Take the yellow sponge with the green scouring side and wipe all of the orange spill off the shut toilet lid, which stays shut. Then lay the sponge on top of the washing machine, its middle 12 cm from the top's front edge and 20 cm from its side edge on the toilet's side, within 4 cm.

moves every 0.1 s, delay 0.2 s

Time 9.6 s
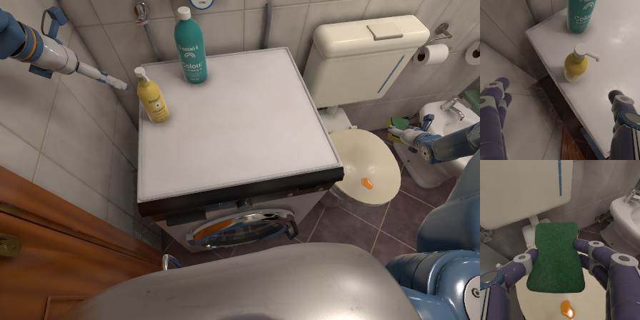C560 R652676384518561577597500478045t500465645i512525646m488528647e613573299 L415591362516584552591507460126t500575645i512426647m488426647e419501257

R499518497e488531511 Le504526515
R499518497e487531512 Le504527515
R500519497e487531512 Le504526516
R500520497e487532512 Le503526516
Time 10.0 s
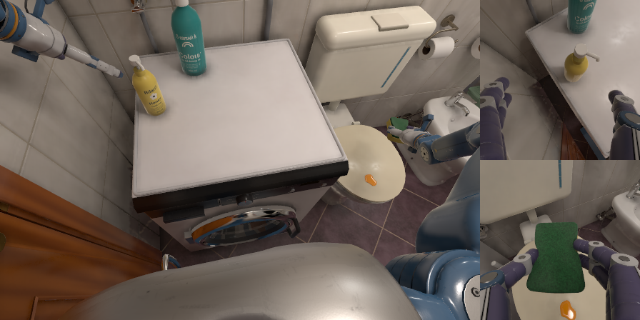C560 R651676384518561577597500478045t500465645i512525646m488528647e612574300 L415582362516584552591507460126t500575645i512426647m488426647e420499254

R500519497e487532511 Le503527517
R500519497e488531510 Le503527517
R500517497e489529509 Le503527517
R500516497e490528509 Le503527518
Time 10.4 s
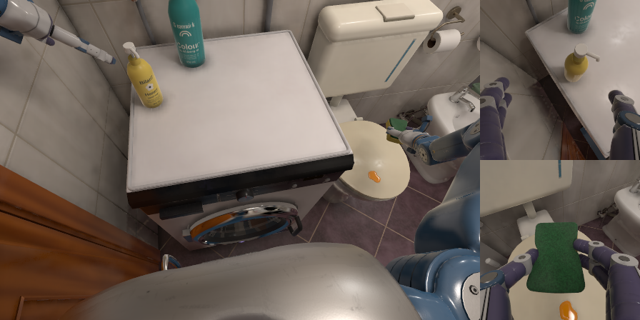C560 R651677384518561577597500478045t500465645i512525646m488528647e611575301 L415573362516584552591507460126t500575645i512426647m488426647e422498251

R500516497e490529509 Le503527519
R499516497e490528509 Le502527519
R499516497e490528509 Le502528519
R500516497e490528508 Le502528520
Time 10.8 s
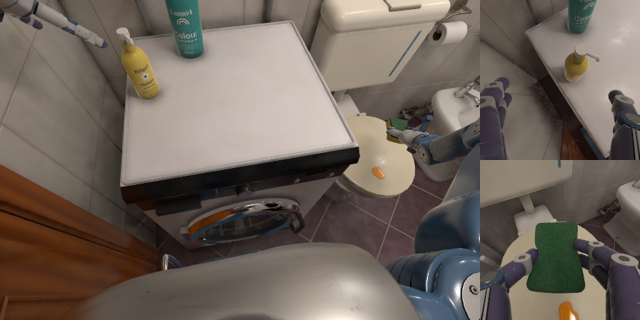C560 R651677385518561577597500478045t500465645i512525646m488528647e611575301 L415565362516584551591507460126t500575645i512426647m488426647e423497250

R500515497e491527508 Le502528520
R500513497e492525507 Le501529520
R500511498e492523507 L500499498e501526521
R500509498e490522509 Le500523522
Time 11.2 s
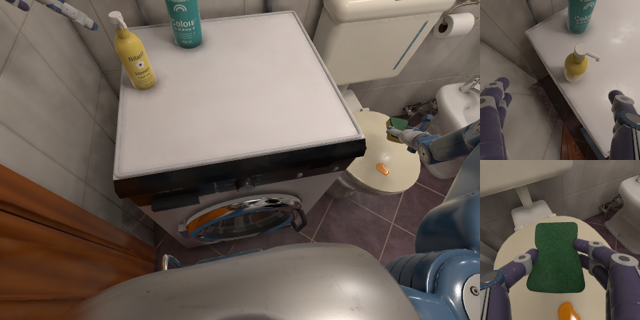C560 R651676385518561577597500478045t500465645i512525646m488528647e612574300 L415556362516584551591507460126t500575645i512426647m488426647e424496249

R499509497e490520510 L500500498e500520522
R499507497e490518510 Le499518522
R500505497e490516509 Le499517522
R500503497e490515509
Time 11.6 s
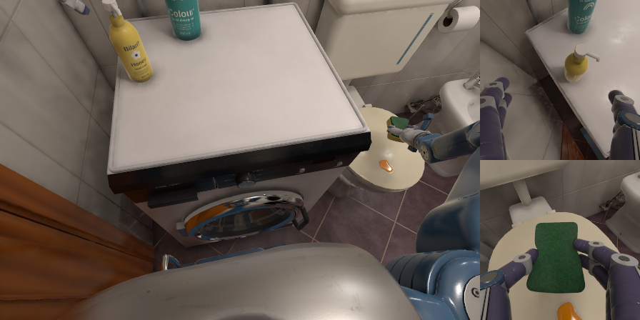C560 R651676385518561577597500478045t500465645i512525646m488528647e612573300 L415551363516584551591507460126t500575645i512426647m488426647e425496249

R500501497e490513510
Re490511509
R499498498
hold
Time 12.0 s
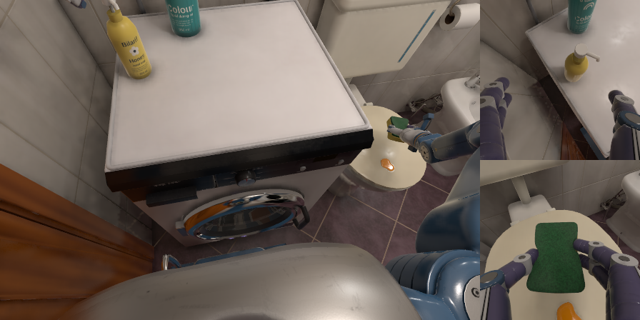C560 R651675385518561577597500478045t500465645i512525646m488528647e612573300 L415549363516584551591507460126t500575645i512426647m488426647e425496249

hold
R500503489
R499508480
R499514472
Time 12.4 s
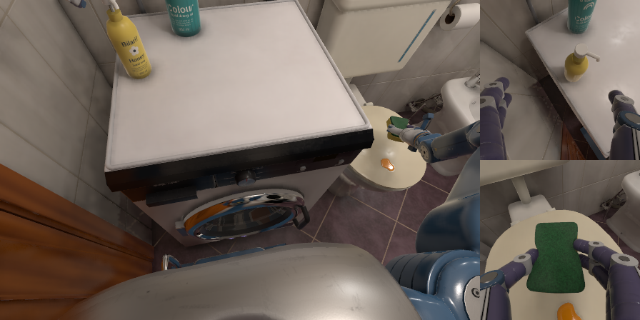C560 R651676384518561577597500478045t500465645i512525646m488528647e613573300 L415549363516584551591507460126t500575645i512426647m488426647e425496249

R499519465
R499522463
R498524466
R499529472
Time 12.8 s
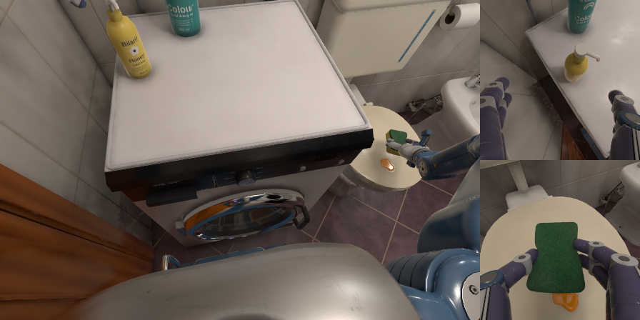C560 R651685371518561577597500477045t500465645i512525646m488528647e615577297 L415549363516584551591507460126t500575645i512426647m488426647e425496249

R499531481
R499528489
R499520495
R499510498
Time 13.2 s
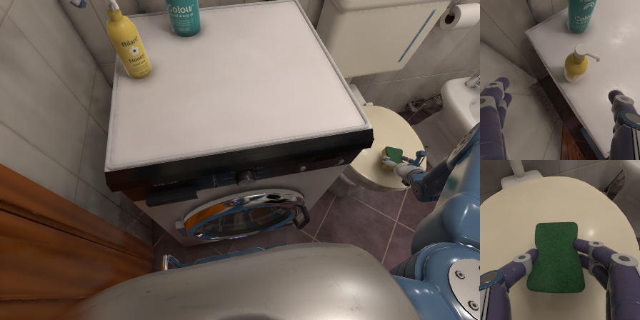C560 R650698362517561577597500478045t500465645i512525646m488528647e609589300 L415549363516584551591507460126t500575645i512426647m488426647e425496249

R498502497
R491500492i500496500m500495499
R488499486
R505499484t500505499
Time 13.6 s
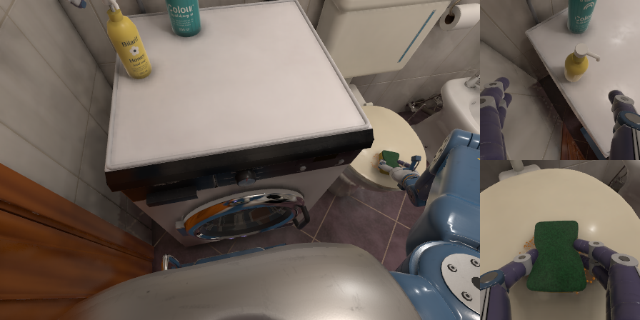C560 R648701361518561577597500478045t500465645i512526646m488528647e607592301 L415549363516584551591507460126t500575645i512426647m488426647e425496249

R525499486i500496499m500494499
R532499500t500506499
R529499516
R510498527
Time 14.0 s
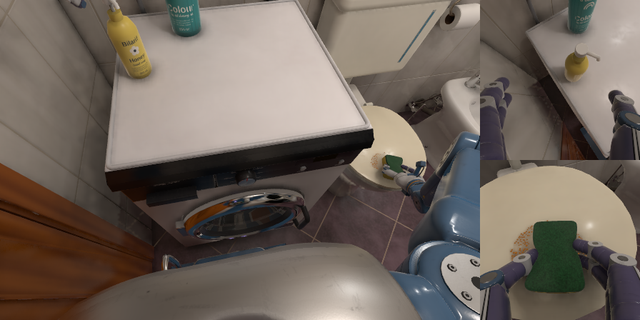C560 R656701357517561577597500478044t500465645i512524646m488526647e610594298 L415549363516584551591507460126t500575645i512426647m488426647e425496249

R492498531
R477498527
R467498517
R462499505
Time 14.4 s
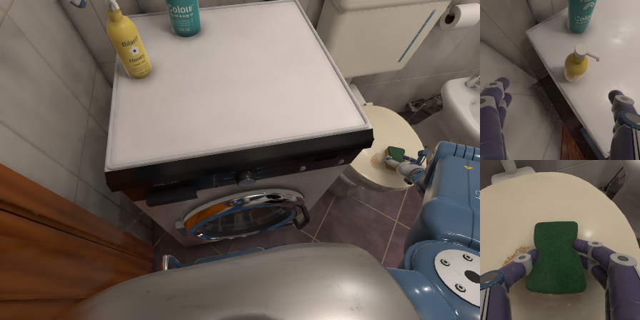C560 R655701369518561577597500478043t500465645i512525646m488527647e605598301 L415549363516584551591507460126t500575645i512426647m488426647e425496249

R463499492
R471499477
R483499467
R500499463
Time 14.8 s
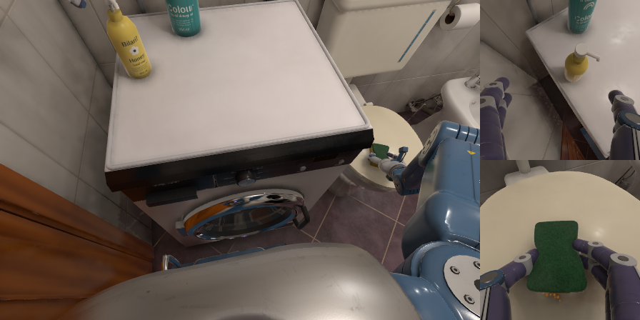C560 R640701367518561577597500477043t500465645i512525646m488527647e603590305 L415549363516584551591507460126t500575645i512426647m488426647e425496249

R516500464
R528500471
R536499480
R539499492
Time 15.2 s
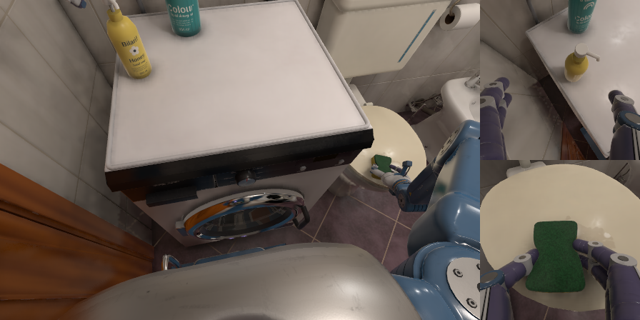C560 R644701354518561577597500477043t500465645i512525646m488526647e610589300 L415549363516584551591507460126t500575645i512426647m488426647e425496249

R539499503
R533499516
R522499526
R504499532
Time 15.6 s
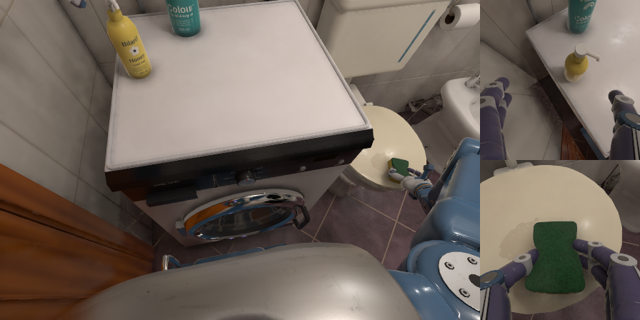C560 R660701355517561577598501478043t500465645i512525646m488526647e610596296 L415549363516584551591507460126t500575645i512426647m488426647e425496249

R489498533
R476498528
R467498521
R465499510
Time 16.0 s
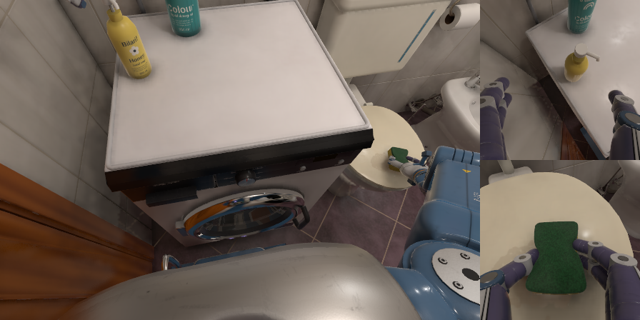C560 R657701369517561577597500478043t500466645i512525646m488527647e605600299 L415549363516584551591507460126t500575645i512426647m488426647e425496249

R468497501
R481488498
R495477501
R507468507
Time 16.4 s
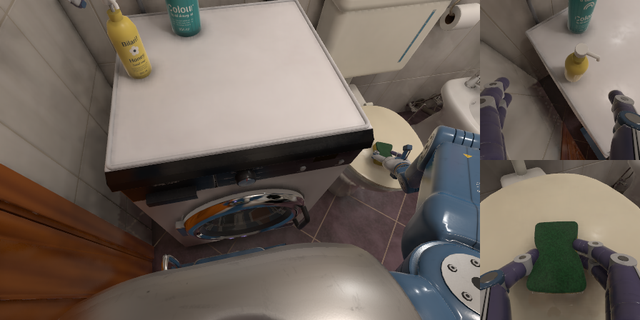C560 R645699372518561577597500477043t500466645i512525646m488527647e604591305 L415549363516584551591507460126t500575645i512426647m488426647e425496249

R513463514 L500499497
R516462518
R517463520
R515469517
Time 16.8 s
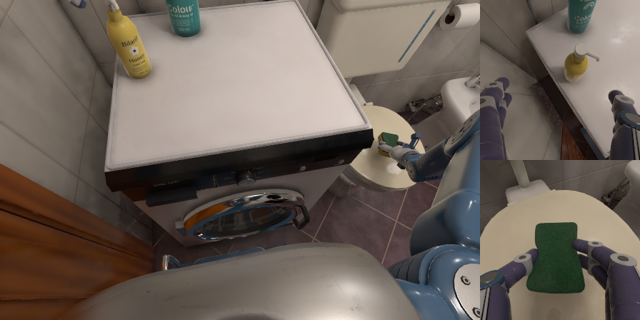C560 R649685378518561577597500477043t500466645i512525646m488527647e610579302 L415549363516584551591507460126t500575645i512426647m488426647e425496249

R512475513
R506485506
R502493501
hold
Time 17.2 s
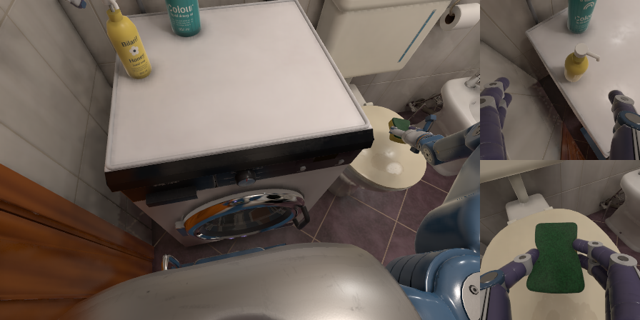C560 R654676385518561577597500478043t500466645i512525646m488527647e612575300 L415549363516584551591507460126t500575645i512426647m488426647e425496249

hold
hold
hold
R498498497
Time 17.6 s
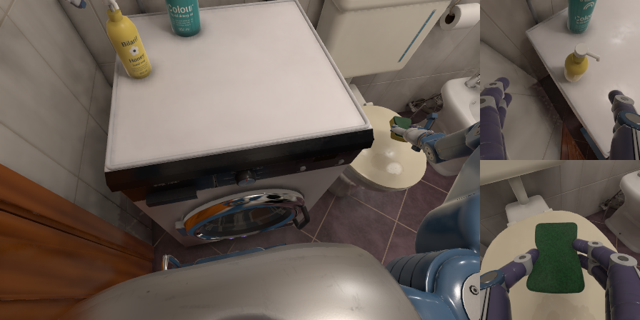C560 R654675385518561577597500478043t500466645i512525646m488527647e612575300 L415549363516584551591507460126t500575645i512426647m488426647e425496249

hold
R498497498
hold
hold
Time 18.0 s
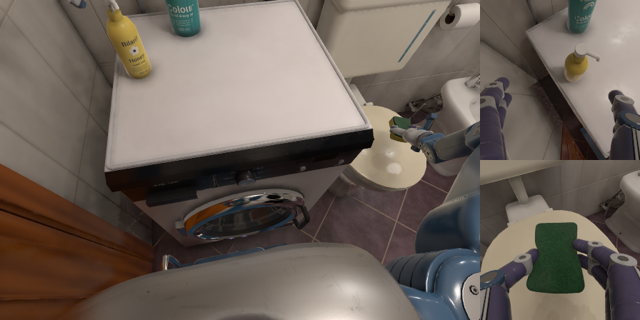C560 R654676385518561577597500478043t500466645i512525646m488527647e612575301 L415549363516584551591507460126t500575645i512426647m488426647e425496249

hold
R495492499500498500500
R490484501500495500500
R482472504500492500500
